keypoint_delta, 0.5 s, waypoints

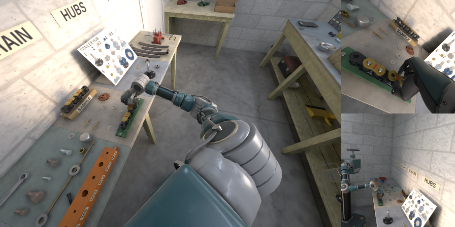R -249 576 434, -1 100 -1, -96 0 27, 10, tips 18 28 107, 18 63 108, 7 44 65, -10 43 57, -22 41 52. Base. Camera 637, 0 84 55, 100 0 0

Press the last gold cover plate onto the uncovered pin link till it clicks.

R499512500491500503510500497t500502498i501495498m500500500r500500500l501499501 B500500500
